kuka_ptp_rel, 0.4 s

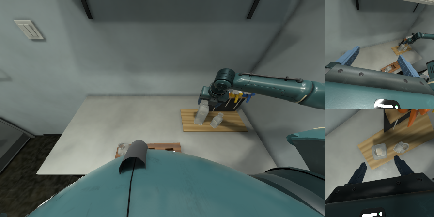R joints 73 68 -86 116 61 -78 79, 450 -331 225, 28 -15 -95, -47 -88 0, 80. L joints 29 68 41 107 -66 101 -12, 343 399 620, 65 -63 -42, -70 -71 -2, 110. Torso joints 491. Base. Head -11 50. Camera 105 -15 655, 64 -13 -76, -19 -98 0

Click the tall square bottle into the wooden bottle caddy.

R: PTP_REL {A1 -5.54, A2 -3.64, A3 -1.73, A4 -8.48, A5 -4.41, A6 7.11, A7 -0.78}
L: PTP_REL {A1 -0.01, A2 -0.04, A3 0.08, A4 0.01, A5 0.00, A6 0.06, A7 0.01}
